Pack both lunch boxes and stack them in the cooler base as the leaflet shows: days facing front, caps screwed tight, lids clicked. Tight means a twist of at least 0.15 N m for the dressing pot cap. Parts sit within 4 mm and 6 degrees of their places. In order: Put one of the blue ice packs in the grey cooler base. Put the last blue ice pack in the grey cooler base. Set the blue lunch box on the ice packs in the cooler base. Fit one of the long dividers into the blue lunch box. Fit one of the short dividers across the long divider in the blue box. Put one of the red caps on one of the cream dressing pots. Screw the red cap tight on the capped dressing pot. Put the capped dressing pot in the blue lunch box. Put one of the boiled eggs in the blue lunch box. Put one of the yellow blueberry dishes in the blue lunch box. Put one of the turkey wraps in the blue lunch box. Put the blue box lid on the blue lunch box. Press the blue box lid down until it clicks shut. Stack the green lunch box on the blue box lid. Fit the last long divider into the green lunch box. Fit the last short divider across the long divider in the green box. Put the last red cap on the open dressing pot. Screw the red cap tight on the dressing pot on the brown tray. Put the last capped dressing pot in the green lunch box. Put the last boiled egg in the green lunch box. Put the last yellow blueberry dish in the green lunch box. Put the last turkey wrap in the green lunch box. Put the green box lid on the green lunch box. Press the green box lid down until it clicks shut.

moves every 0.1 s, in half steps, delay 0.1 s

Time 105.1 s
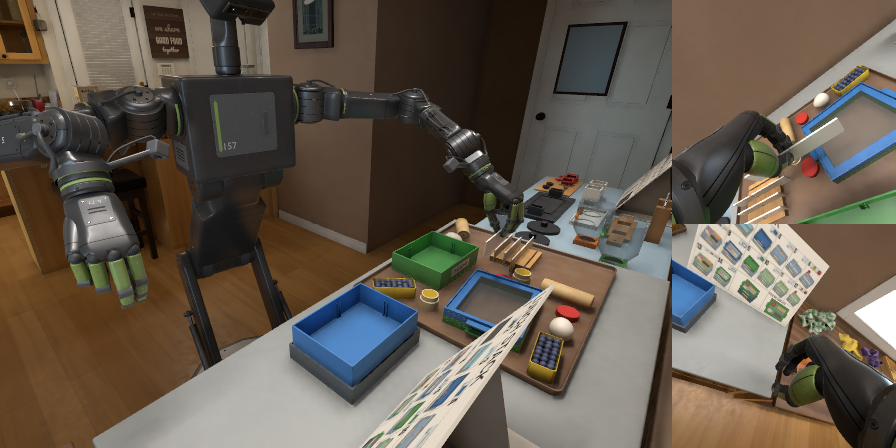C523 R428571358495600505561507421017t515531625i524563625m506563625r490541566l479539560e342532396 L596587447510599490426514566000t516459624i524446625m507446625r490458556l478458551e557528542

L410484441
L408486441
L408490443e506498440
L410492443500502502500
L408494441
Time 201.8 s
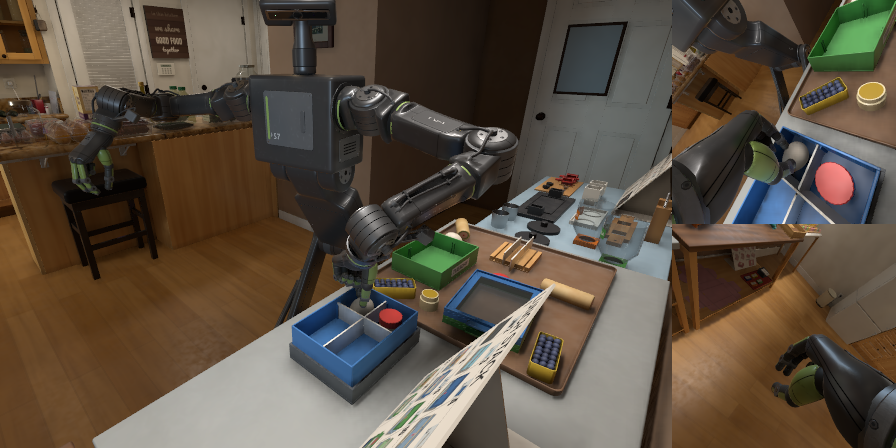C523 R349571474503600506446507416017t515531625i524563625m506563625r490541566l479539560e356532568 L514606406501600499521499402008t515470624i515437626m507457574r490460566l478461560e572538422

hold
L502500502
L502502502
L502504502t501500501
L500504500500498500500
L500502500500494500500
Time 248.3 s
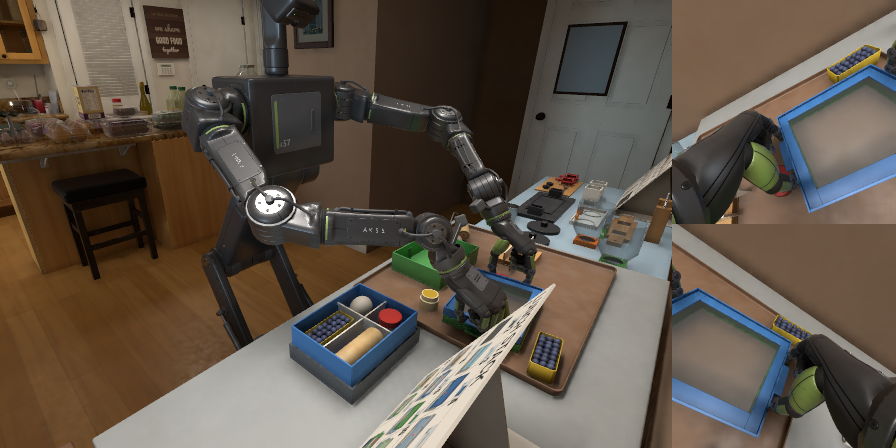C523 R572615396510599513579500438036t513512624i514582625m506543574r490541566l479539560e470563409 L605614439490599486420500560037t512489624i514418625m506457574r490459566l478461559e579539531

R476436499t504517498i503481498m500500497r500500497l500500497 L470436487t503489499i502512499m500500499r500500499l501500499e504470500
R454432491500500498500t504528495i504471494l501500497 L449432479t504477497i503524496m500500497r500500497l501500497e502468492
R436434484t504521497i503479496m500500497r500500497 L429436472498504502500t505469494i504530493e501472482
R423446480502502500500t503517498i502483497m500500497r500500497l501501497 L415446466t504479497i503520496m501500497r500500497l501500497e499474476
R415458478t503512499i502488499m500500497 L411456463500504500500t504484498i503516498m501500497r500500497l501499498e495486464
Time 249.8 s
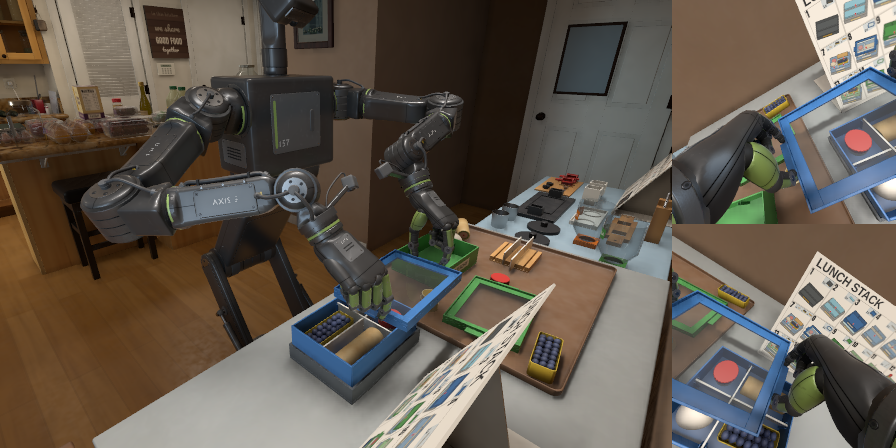C523 R511590375511599512575500433030t512515624i514577626m506544570r490541562l479540556e413552389 L546589416489598486424500565030t512485624i514424626m507456569r490459561l479460556e572528506

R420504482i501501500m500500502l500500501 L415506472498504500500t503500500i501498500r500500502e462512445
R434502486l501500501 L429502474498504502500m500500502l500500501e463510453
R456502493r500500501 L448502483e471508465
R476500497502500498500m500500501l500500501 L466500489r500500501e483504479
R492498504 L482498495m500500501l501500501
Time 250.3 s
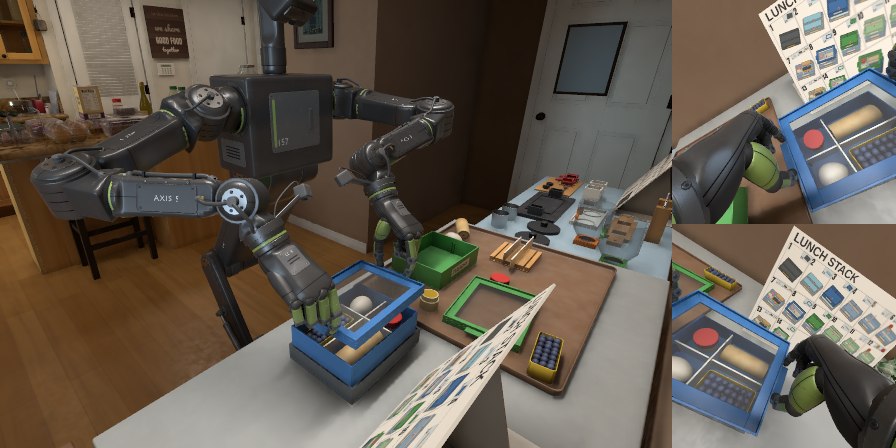C523 R492592369512599512574500432030t512516624i514578625m506544572r490540564l479539558e394544393 L529591409489599487425500566029t512484624i514422625m507456572r490459564l478460558e563530492

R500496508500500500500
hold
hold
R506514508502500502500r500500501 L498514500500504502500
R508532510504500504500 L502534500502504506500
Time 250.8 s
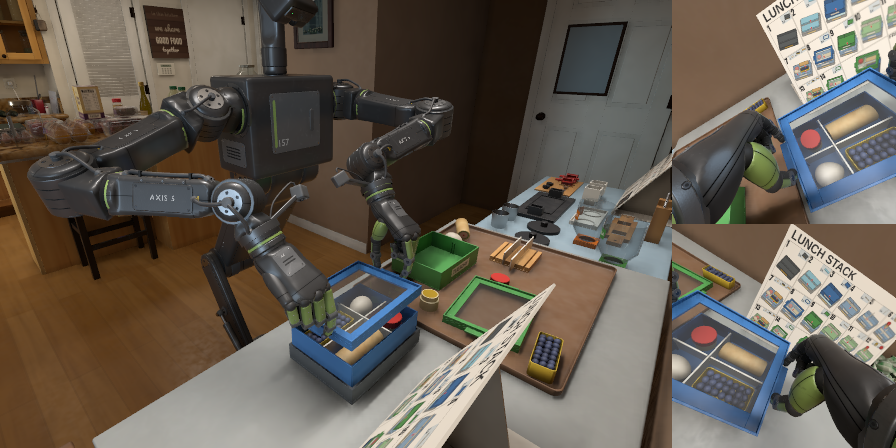C523 R491592368511599512573500432030t512516624i514578625m506544573r490540565l478539558e392543393 L528591408489598487425500566029t512484624i514422625m507456573r490459565l479460558e562530491

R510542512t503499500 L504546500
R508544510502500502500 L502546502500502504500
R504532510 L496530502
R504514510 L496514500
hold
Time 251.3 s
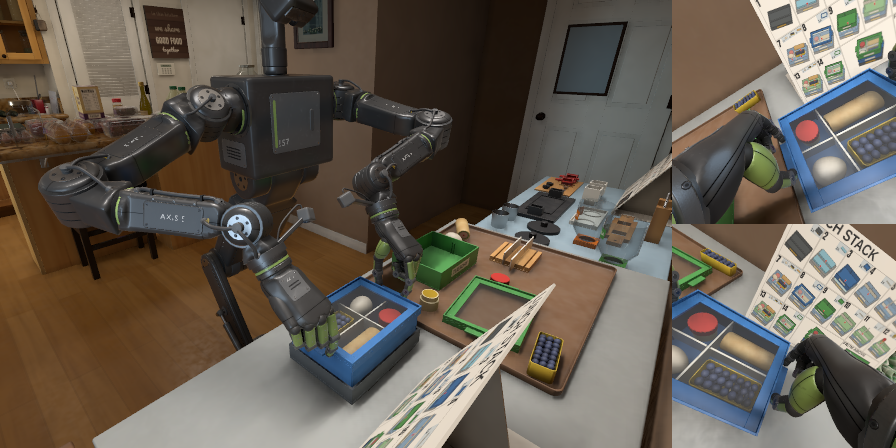C523 R492603369508599514573504431030t512516624i514578625m506544573r490540565l478539558e395547393 L529602409485598489426497567029t512484624i514422625m507456573r490459565l479460558e562537492

R504498508
L494498500
Le498494496
hold
hold
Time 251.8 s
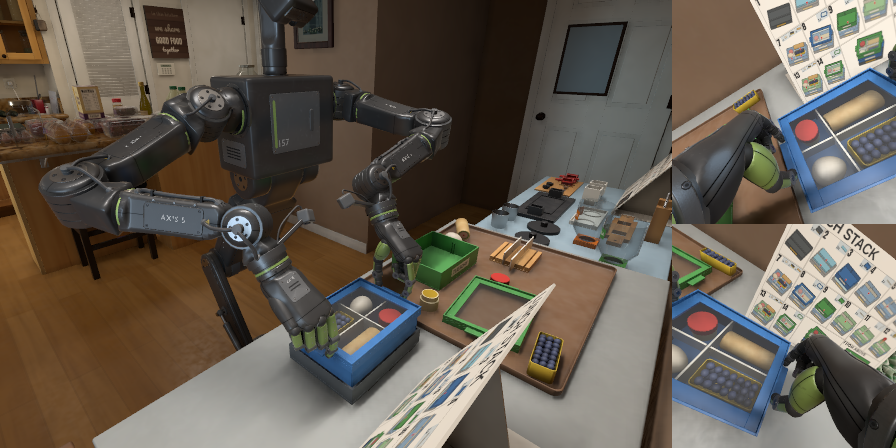C523 R492603369509599514572503431030t512516624i514578625m506544573r490540565l478539558e395548394 L529603409486598488426497567030t512484624i514422625m507456573r490459565l479460558e561537492

R500498504 L498498506r500501501
R496498498t503498501i501502500m500500501 L504498510t503502501i501498500m500500501
R494498496t502495501i501504500l501500501 L506498510t502505501i501495500l500501501
R492496496t501494500i500506500m500500501r500500501 L506496510t501506500i500494500
R494488498m500500501l500500501 L504490508t500505500i500495500
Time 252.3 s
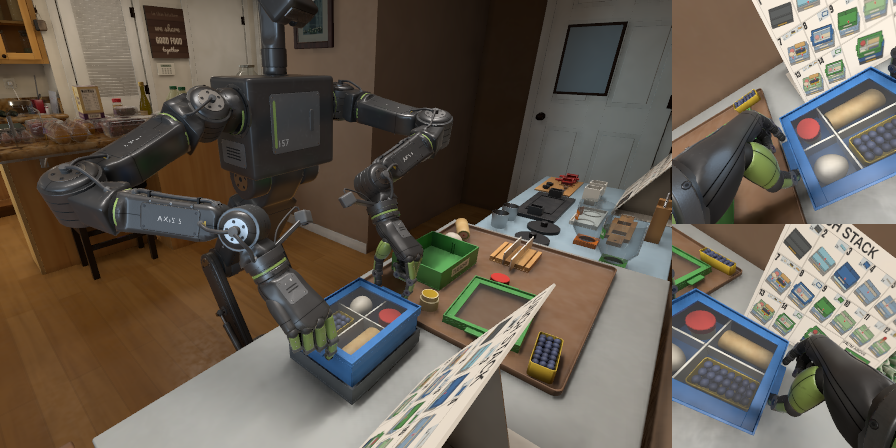C523 R491603368509599514573504432035t514512625i515581625m506544574r490540565l479539559e394547394 L530603410485598488426497568034t515487625i515419625m507456574r491460566l479461559e562537493

R500482502i500503500 L502484504
R508478510498500498500 L494478496500500498500
R513480520498500496500 L484478488
R519490525498498496500 L477490481498500496500
R521502527498498496500e512506496 L477504481
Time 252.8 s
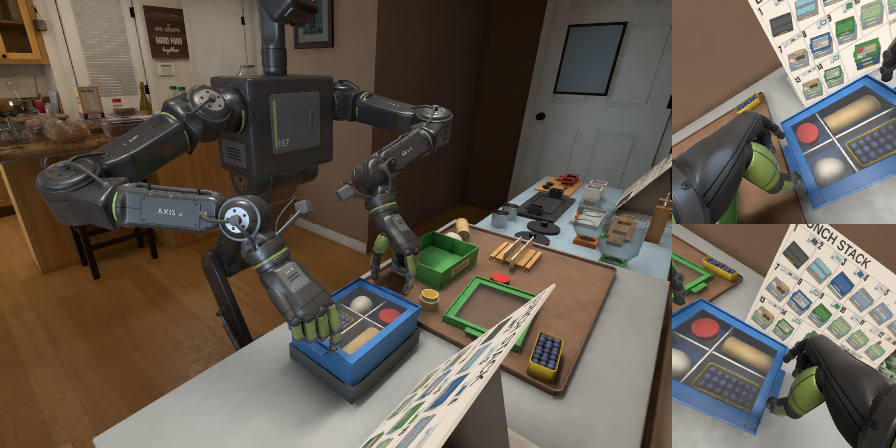C523 R493599370511599513573501432040t515509624i515585625m506543574r490540566l478539560e394546394 L528598408486598488426498568040t515491625i515415625m507456574r491460566l479461559e562535492

R513510520 L484510490498500498500
R506510508 L494510498
R502512504 L498512502
R500510504 L500512504
R500510504 L500510504
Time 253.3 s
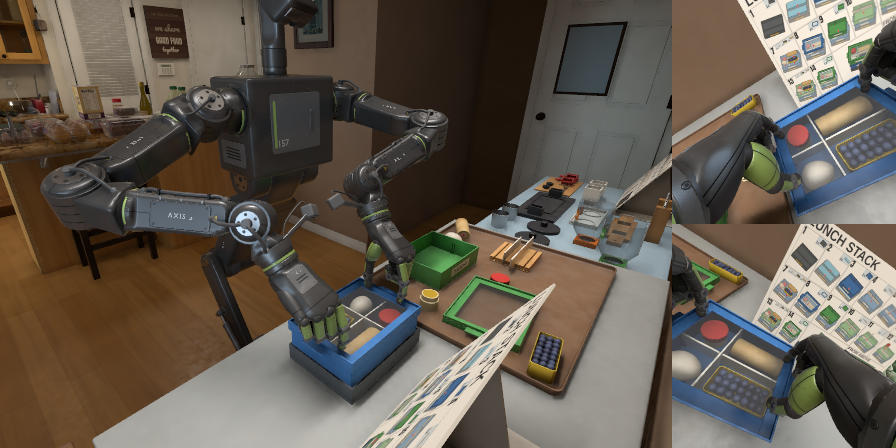C523 R496602373512598513574500432040t515509624i515585625m506543574r490540566l478539560e396548393 L525602405488598487426500568040t514491625i515415625m507456574r491460566l479461559e558537489

R500514502 L500514504e496502496
R500520502t501500501 L500518502
R498522504t501500501i501500500 L500522502
R498528504 L500526504t501500500
R498532504 L500530504i501500500
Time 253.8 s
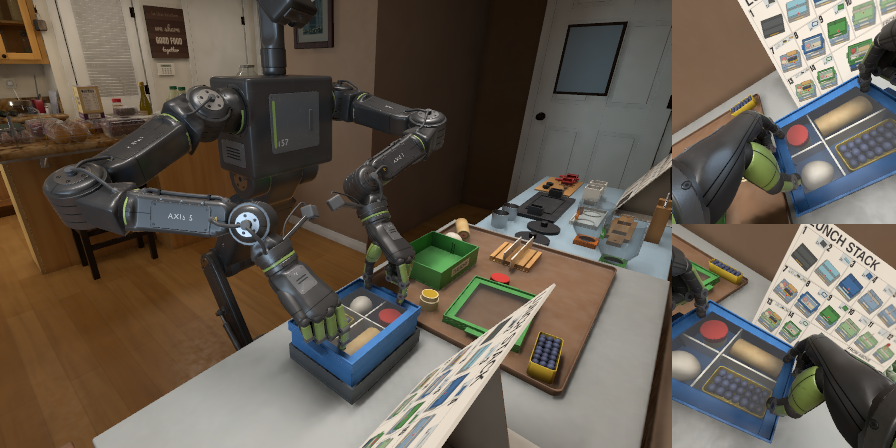C523 R496602373512598513574499432040t514509624i515585625m506543574r490540566l478539560e396549393 L525602405488598486426500568040t514491624i515415625m507456574r491460566l479461559e558537488

R498532504 Li501500500
hold
hold
R498520504t502496500i500504500 L500518502t501503501i501497501
R498506504i500505500 L500504502t501504501i501496501
R500480504t502494500 L500478502i500496500
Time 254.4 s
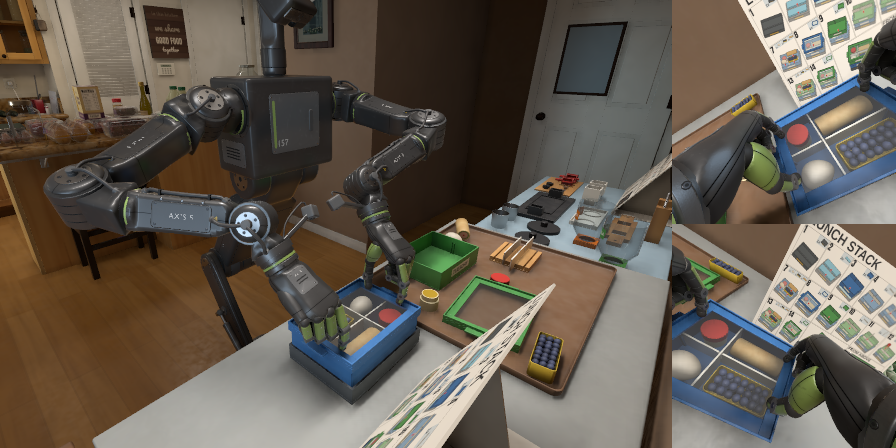C523 R496602373511598513574500432040t515510624i515585625m506543574r490540566l478539560e397549393 L525602406488598487426500568040t515491624i515415626m507456574r491460566l479461559e558537488

R500454504i499505500 L500452502t500505500i500495500
R500444504t499499500i499501500 L500446504t500501500i500499500e504466498
R498456506t499501500i500499500 L500458508t499499500i499501500
R500476504i500498500 L500476506
R500492502 Li500501500
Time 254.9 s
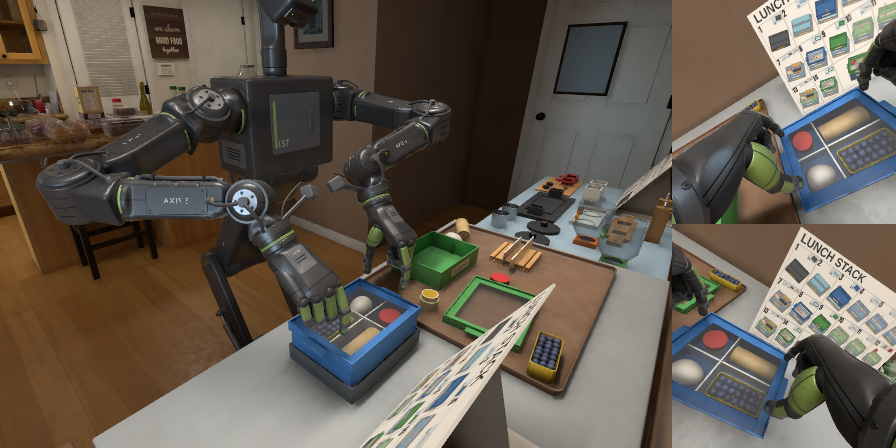C523 R496593373512598513573500432047t516505624i515589625m506543574r490540566l478539560e395546393 L525592406488598487426500568046t515495625i515411626m507456574r491460566l479461559e559532489

Ri500499500
hold
R500498504
hold
R500496506 L500498506
R502496506 L502498506
